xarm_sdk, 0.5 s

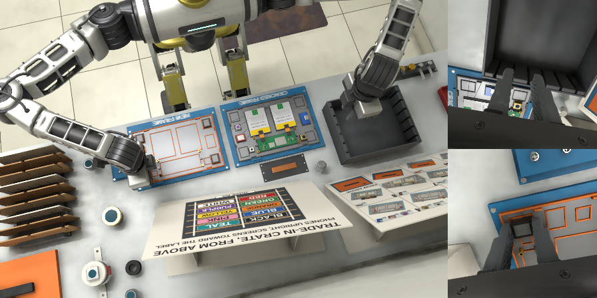R 392 -241 17, 0 1 -100, -100 0 0, 25. L 381 325 96, 0 0 -100, 100 -1 0, 24. Base. Camera 668 -67 989, -29 5 -96, 25 97 -2
right.set_servo_cartesian([392.1, -240.6, 16.7, 180.0, 0.3, -90.3])
right.set_gripper_position(194)
left.set_servo_cartesian([381.2, 324.6, 95.6, 179.8, 0.1, 89.6])
left.set_gripper_position(186)
base.move(0.0, 0.0, 0.0)

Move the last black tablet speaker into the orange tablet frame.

right.set_servo_cartesian([392.1, -240.7, 14.7, 180.0, 0.3, -90.2])
right.set_gripper_position(310)
base.move(-0.1, 0.0, 0.0)
